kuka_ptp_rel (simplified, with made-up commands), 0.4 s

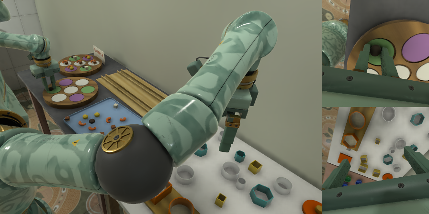R joints 156 62 -125 79 -120 135 -167, 497 -471 295, -1 0 -100, 77 64 0, 110. L joints 80 86 -75 131 115 -102 -11, 377 370 41, 0 0 -100, 100 5 0, 23. Torso joints 215. Base. Camera 117 -653 634, 56 58 -59, 74 -67 5

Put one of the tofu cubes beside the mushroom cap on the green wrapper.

L: PTP_REL {A1 0.54, A2 0.00, A3 0.48, A4 0.03, A5 1.16, A6 -1.02, A7 0.43}
L: GRIP(30.3)
